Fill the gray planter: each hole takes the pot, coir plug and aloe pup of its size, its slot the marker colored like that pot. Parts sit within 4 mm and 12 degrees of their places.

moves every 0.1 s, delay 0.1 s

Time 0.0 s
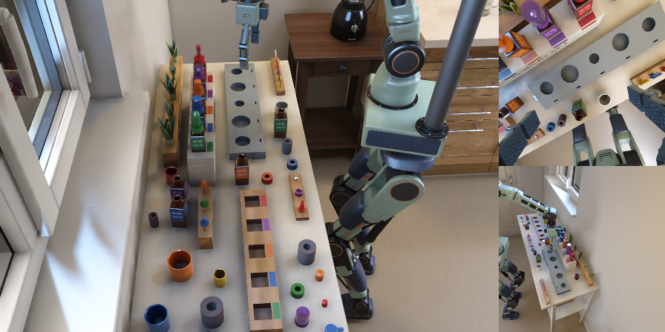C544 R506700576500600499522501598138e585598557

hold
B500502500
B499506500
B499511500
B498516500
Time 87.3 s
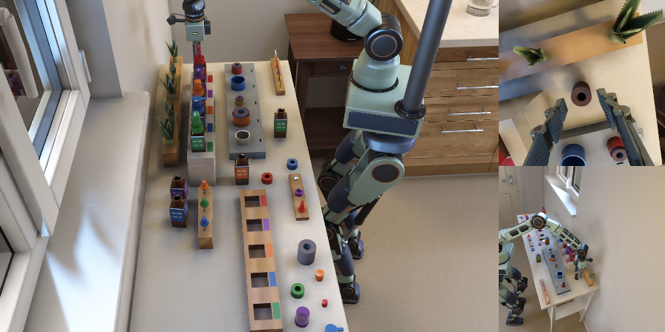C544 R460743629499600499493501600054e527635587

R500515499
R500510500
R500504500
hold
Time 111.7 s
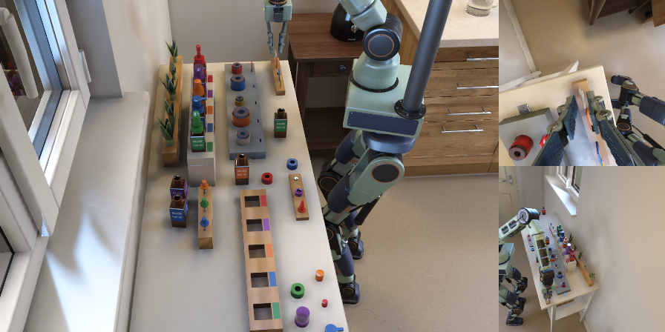C544 R529746663499600499600501507020e544619598

R501508500
hold
hold
R499499500500499500480
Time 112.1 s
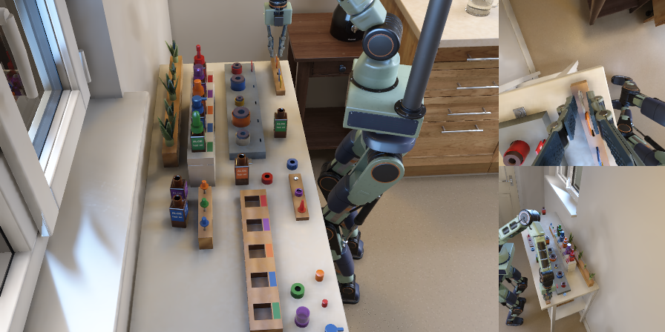C544 R529748663499600499600501506020e542620599

hold
R500500500500500500500
hold
hold
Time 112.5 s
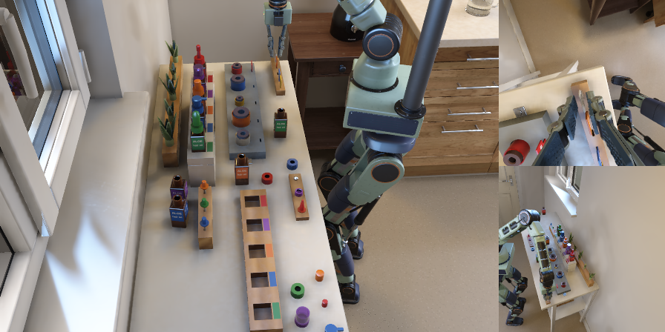C544 R529748663499600499600501507019e542620599

hold
hold
hold
hold
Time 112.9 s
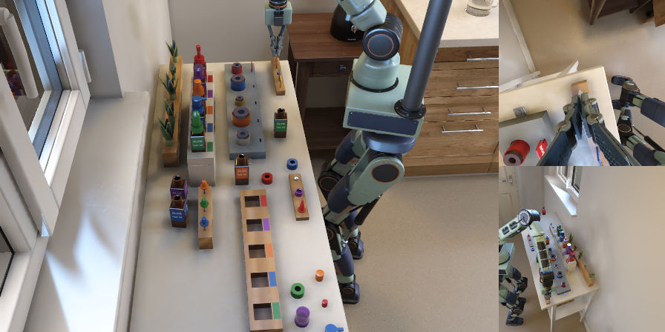C544 R529748663499600499600501507001e543620599

hold
R500488500
R499476498
R494471490
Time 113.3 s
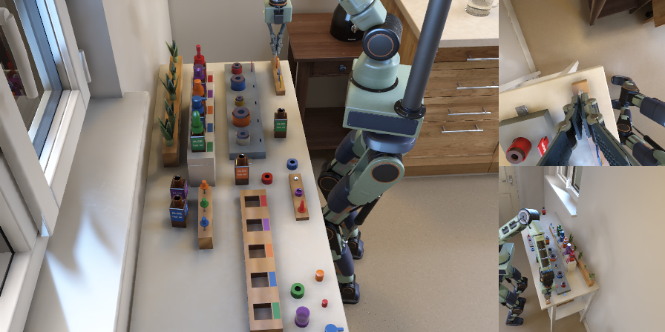C544 R529745663499600500600501507001e543619598

R488473480
R486480466
R488486456e511486465
R490492450
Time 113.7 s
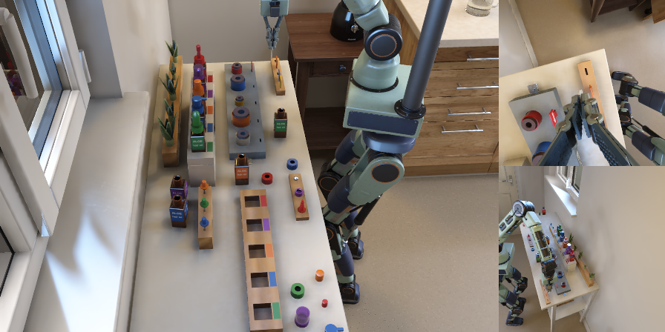C544 R525735652499600500600501507001e548612589

R491495448
R493497448
R495498449
R495498449
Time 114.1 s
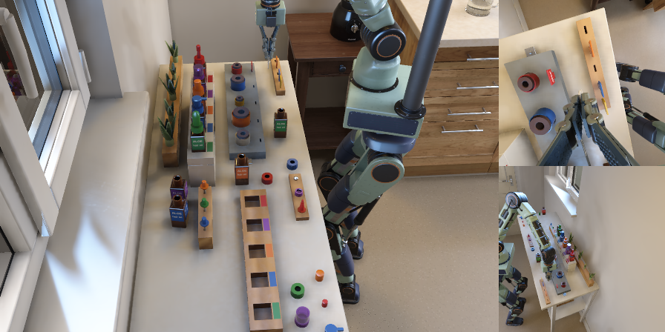C544 R521732629499600500600501507001e556606574

R495498449
R495499448
R495499448
R495499449
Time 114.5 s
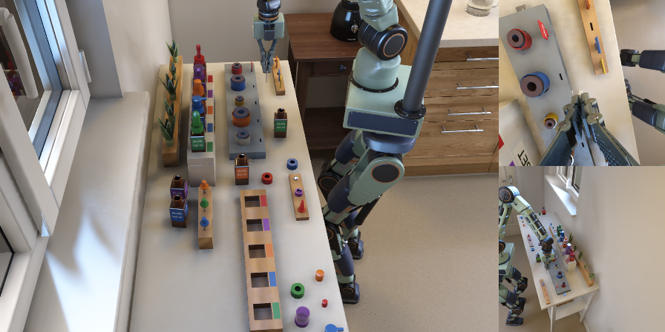C544 R520732607500600500600500507001e565602564

R496500449e515497482
R495500448
R495500447
R496500449
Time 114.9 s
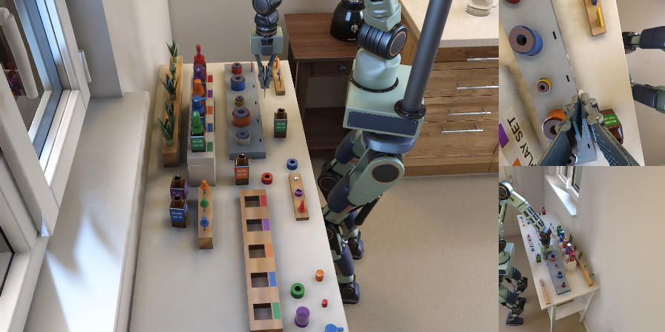C544 R518732584500600500600500507001e572600556

R496501449
R495502448
R495505449
R496510451
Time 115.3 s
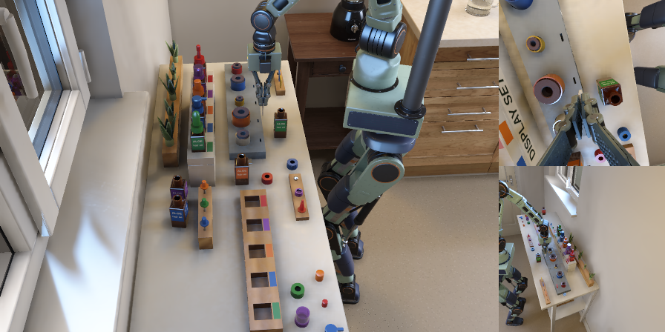C544 R516733561500600499600500507001e577601549

R496514457
R497517469
R499516484
R500510494
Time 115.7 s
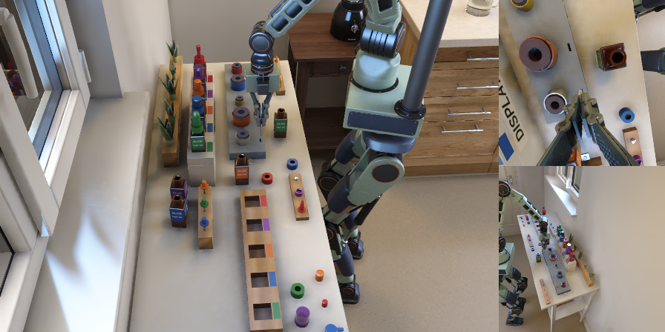C544 R515739545501600499600499507001e575605539

hold
hold
R500500501
hold
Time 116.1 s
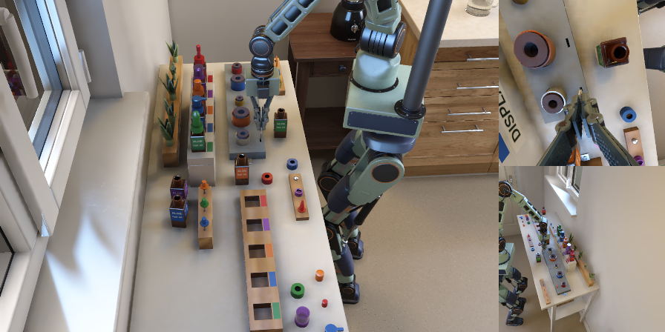C544 R515740544500600499600500507001e573606538

R500503500
R500505500e498504494
R500506501e497504494
R500506500
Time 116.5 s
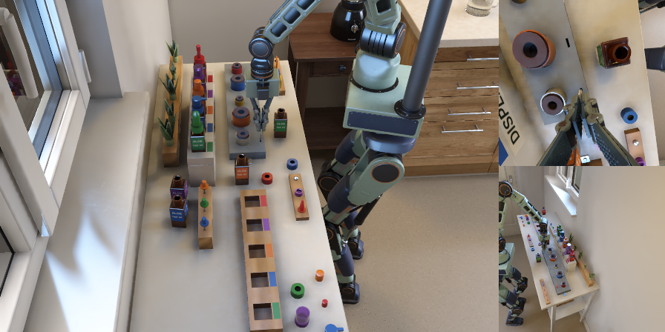C544 R515742544500600499600500507001e573607537

R500506500
R500505500
R500505500
R500506500
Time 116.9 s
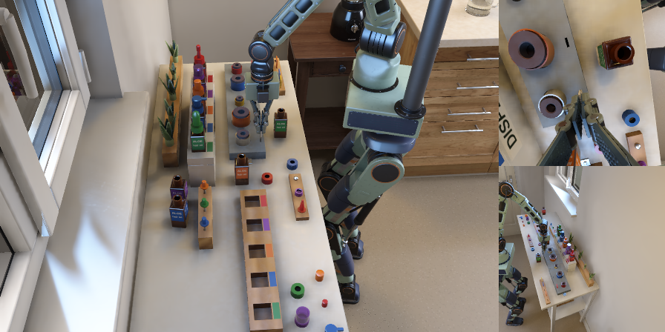C544 R515744544500600499600500507001e571608536

R500506500
R500506500
R500505500500500500510
R500504500500500500507
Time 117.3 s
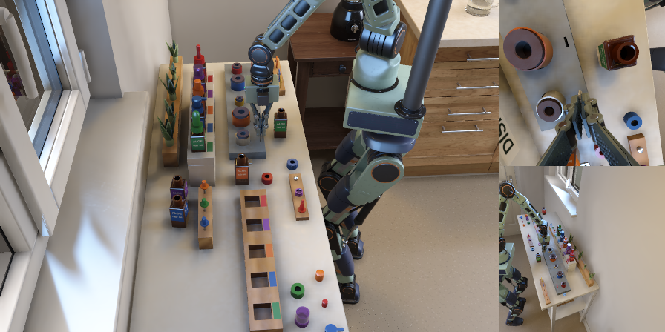C544 R515747544500600499600500507001e569609535

hold
hold
hold
hold
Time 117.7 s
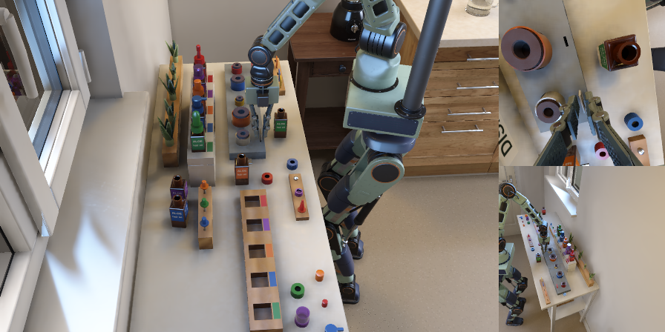C544 R515748544500600499600500507013e569610535

R500487500
R500475502
R503471513
R507474528500500500507
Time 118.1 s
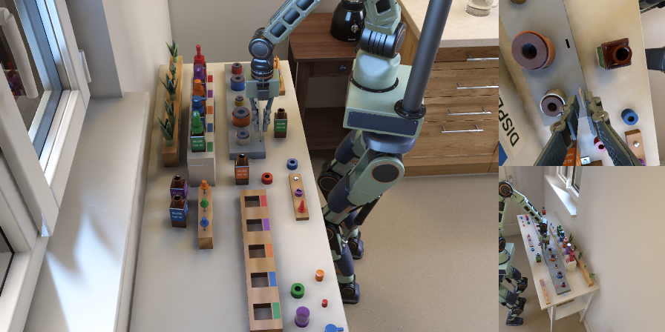C544 R515741545500600499600500507013e572607537

R510481541
R512488547
R513493551
R513496553
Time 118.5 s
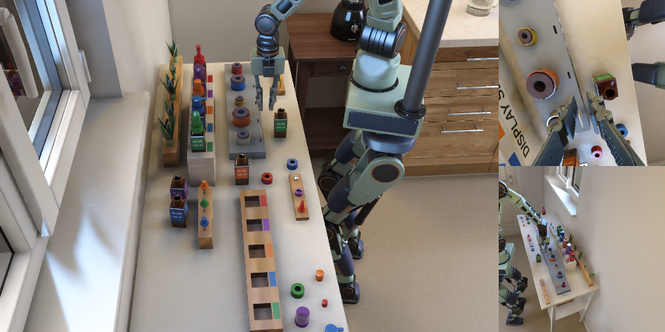C544 R519733563500600498600500507020e578600549

R513499553
R512500551
R512501551e492500512
R513502552e489502511
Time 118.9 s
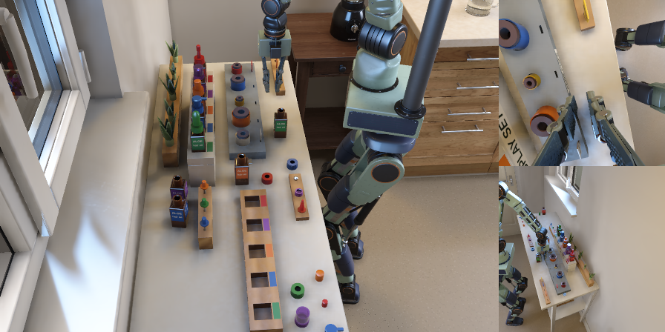C544 R524733583499600498600501507020e578598560

R513503553e485503512
R512505551
R512510550
R511515545
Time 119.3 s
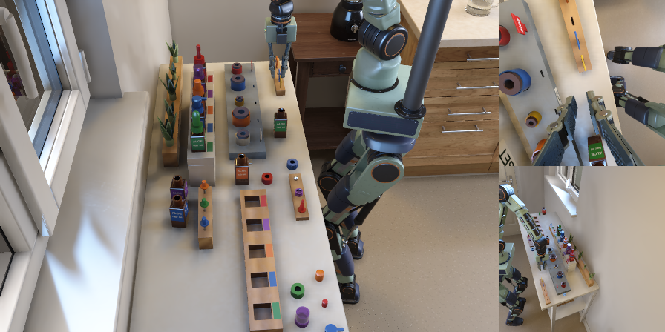C544 R530734609499600498600501507020e572599566

R508519532
R504518517
R501511506
hold
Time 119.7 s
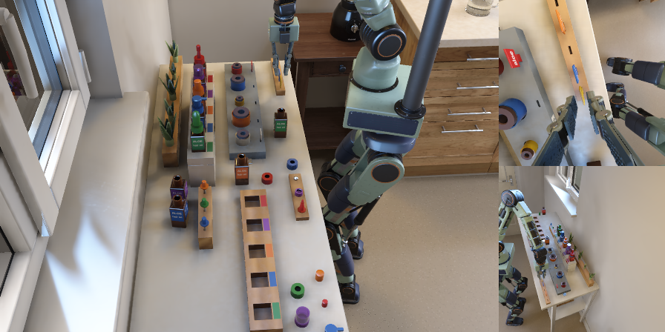C544 R533742620499600498600501507020e560604573

hold
hold
hold
R500507499
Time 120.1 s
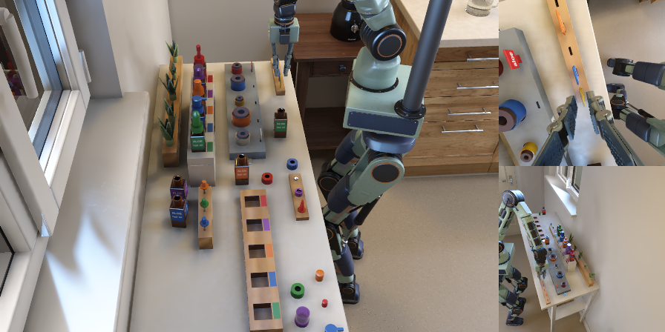C544 R533742621499600499600501507020e560604573

R500514498
R500516498
R500514499
R500508500
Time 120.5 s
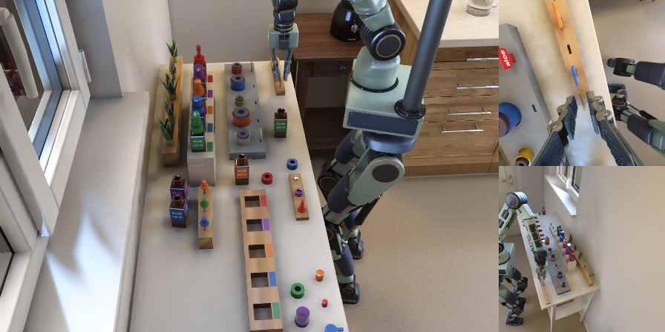C544 R532747620499600499600501507020e556606574

hold
hold
R500499499500500500480
hold
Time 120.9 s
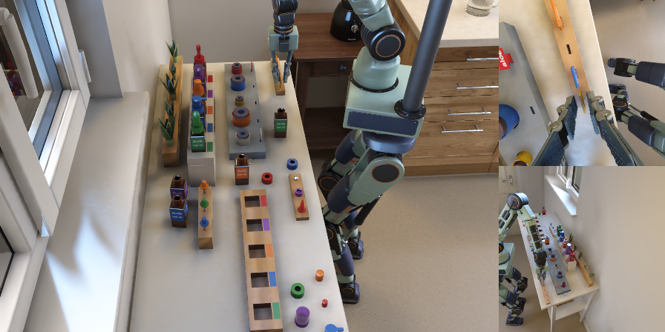C544 R532749620499600499600501507020e554607576

R500500500
hold
hold
hold
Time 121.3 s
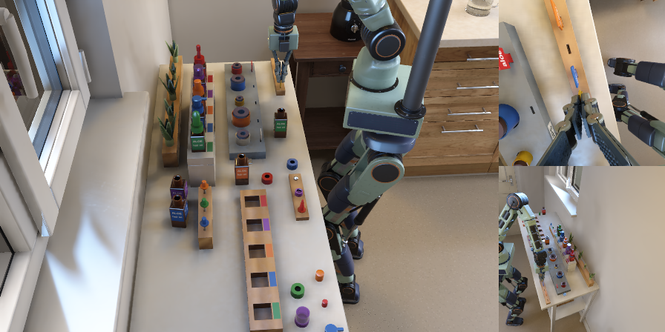C544 R532749620499600499600501507002e555607575

hold
hold
R500491500
R499481499
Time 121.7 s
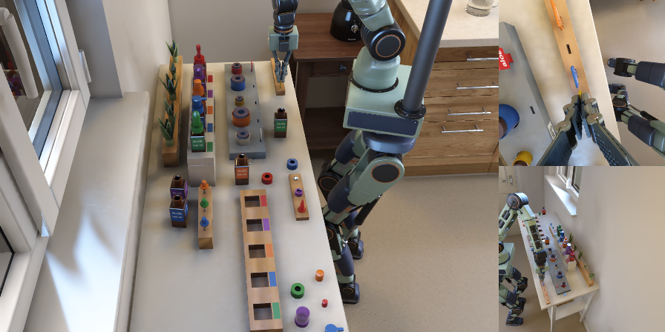C544 R532748620499600499600501507001e555607575

R497477496
R492480491
R484485481
R475489471
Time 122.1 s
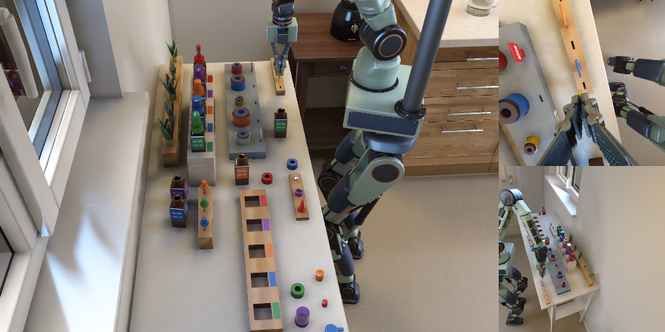C544 R530739617499600499600501507001e562603571

R471494465e499502476
R469497464
R470501465
R474504468
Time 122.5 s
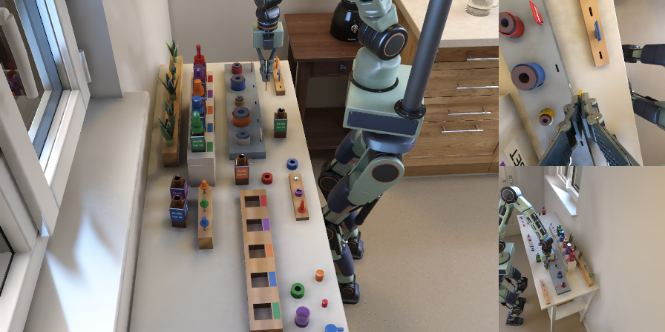C544 R518737602500600499600500507001e562604561

R482508477
R489510487
R495507495
hold
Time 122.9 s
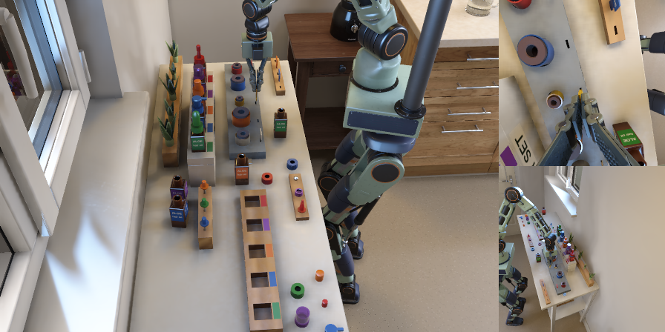C544 R511740593500600499600500507001e558607556

hold
hold
hold
R500502500
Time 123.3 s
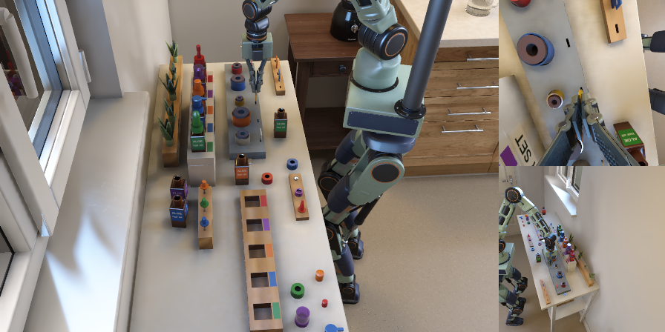C544 R511740593500600499600500507001e558607556

R500504501
R500505501
R500505500
R500506499
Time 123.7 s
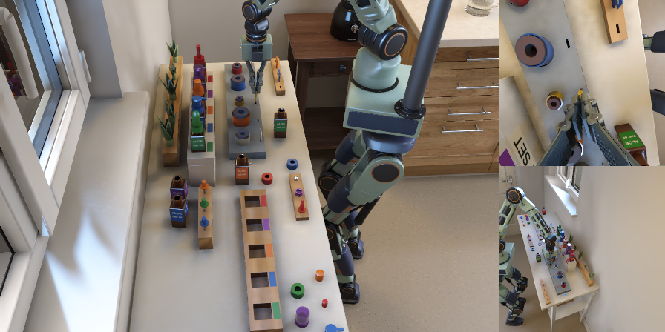C544 R511742593500600499600500507001e557608556

R500506500
R501506500
R501505500
R500505500
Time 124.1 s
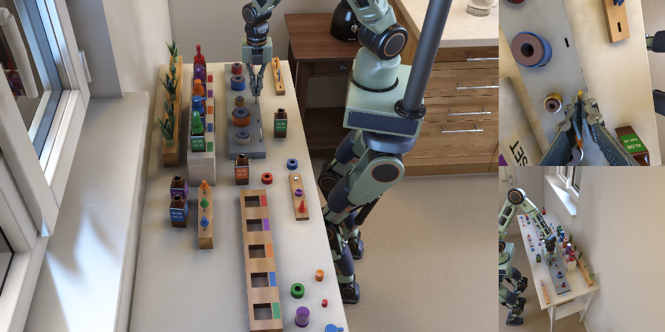C544 R511744593500600499600500507001e555609556

R500506500
R500506500
R500505500500500500510
R500504500500500500507
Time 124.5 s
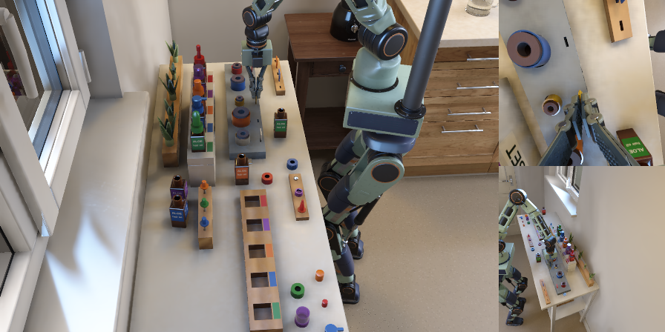C544 R511747593500600499600500507001e553610557

hold
hold
hold
hold
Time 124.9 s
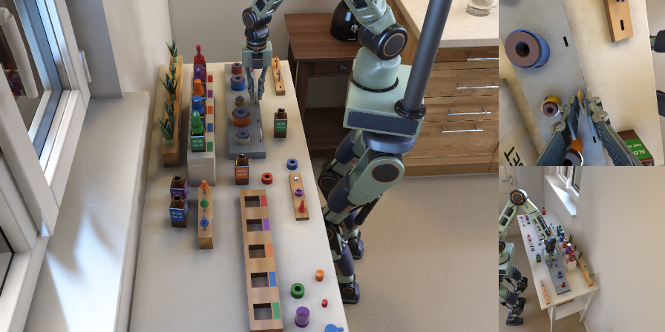C544 R511748593500600499600500507013e552610557

R500489500
R501478502
R506475510
R512479520500500500507
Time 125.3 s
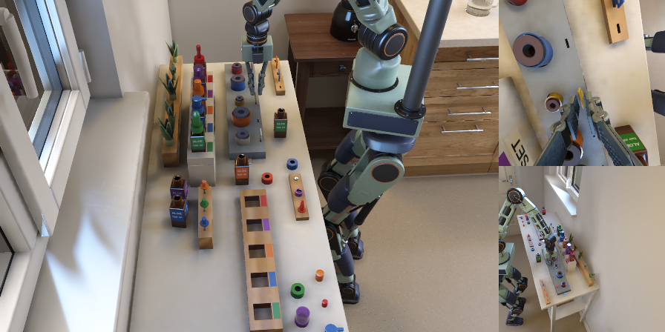C544 R511742594499600499600501507013e556608557

R519486533
R524492543e504495519
R526497547
R527501546
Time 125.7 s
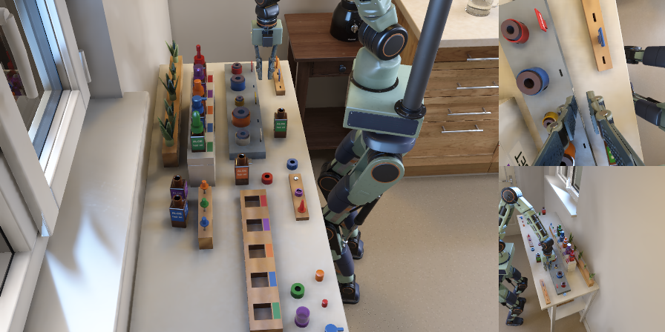C544 R520736609499600499600501507020e561604563

R527504546
R524508542
R517512531
R509514517
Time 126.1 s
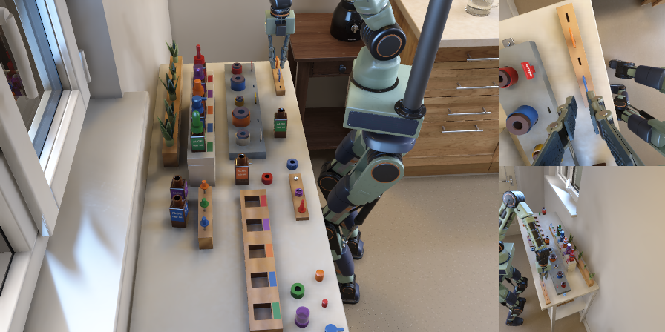C544 R529738627499600498600501507020e559604575

R504510508
hold
hold
hold
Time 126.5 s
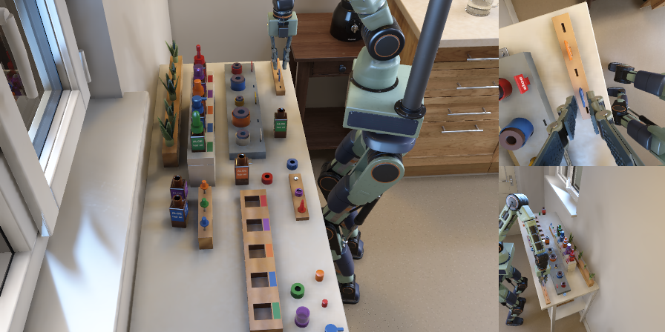C544 R532742631499600499600501507020e555607579

hold
R500507498
R500514497
R500516498
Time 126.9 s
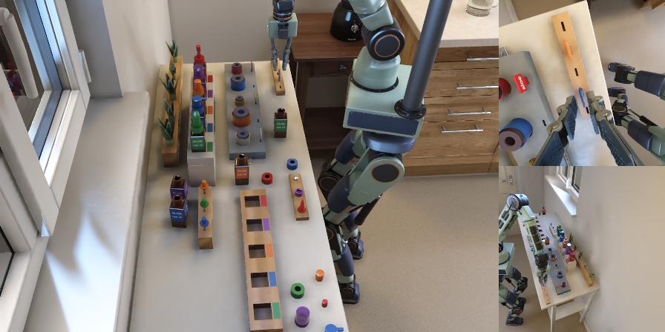C544 R532744631499600499600501507020e555607579

R500514500
R500508500
hold
hold
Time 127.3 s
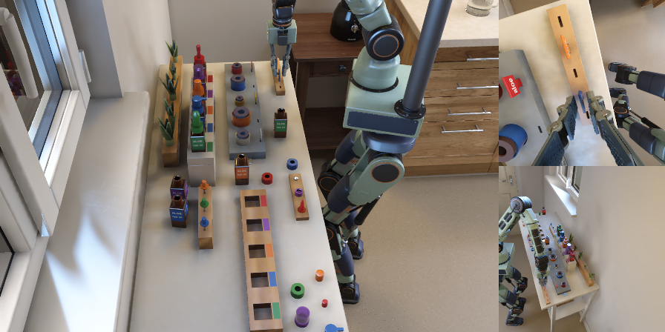C544 R532749631499600499600501507020e551609581

R500500500500500500480
hold
hold
hold
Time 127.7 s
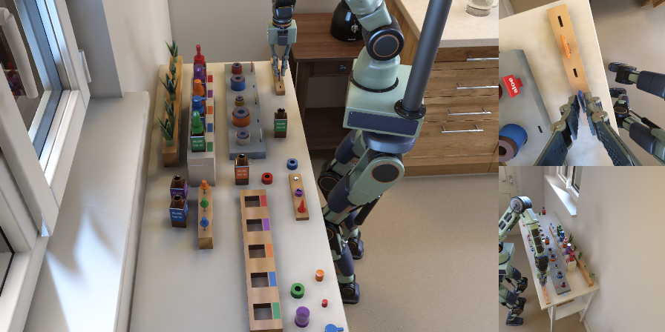C544 R532749631499600499600501507006e551609581

hold
hold
hold
hold
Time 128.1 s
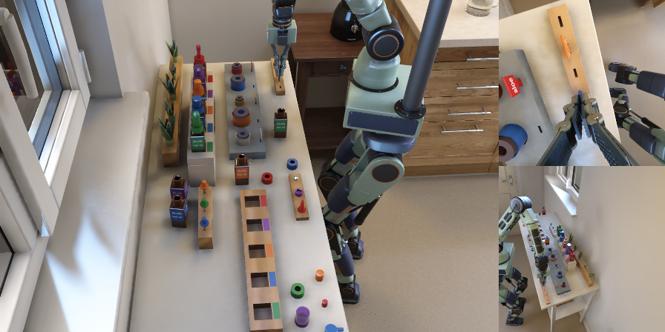C544 R532749631499600499600501507001e551609581

R500490500
R499481500e510492488
R495478497
R488481493
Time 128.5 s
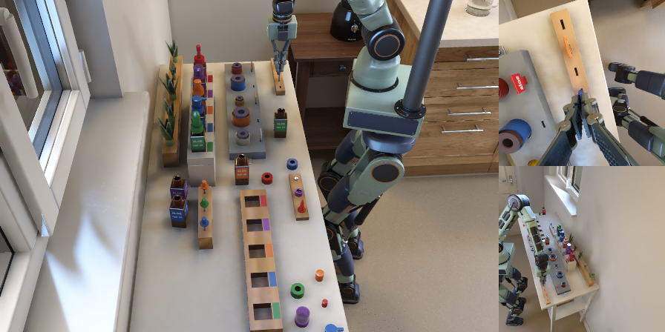C544 R532745631499600499600501507001e553608579

R475485487
R464491480
R459496477
R462500479
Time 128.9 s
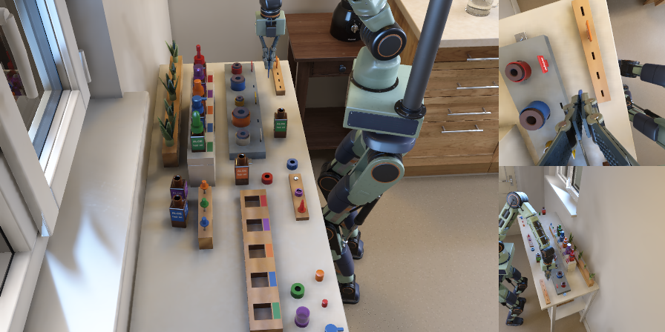C544 R520738624500600499600500507001e554607572

R471505485
R482509490
R493507496
hold
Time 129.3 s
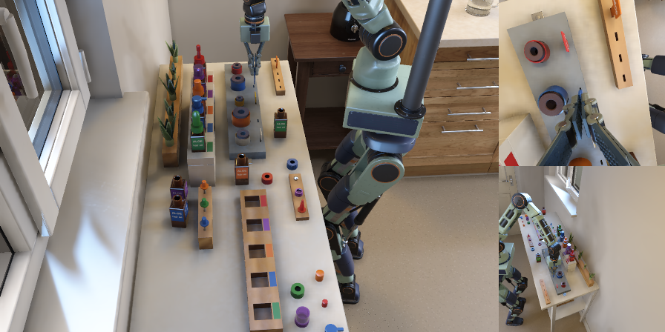C544 R509740618500600499600500507001e549611567

hold
R500500500
R500501500
R500503500
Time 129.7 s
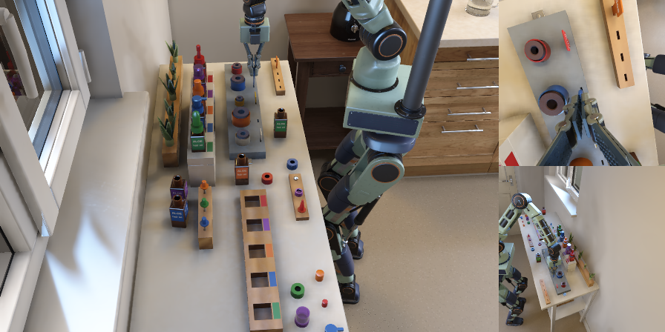C544 R509740618499600499600501507001e549611568

R500504500
R500506500
R501506500
R500506500
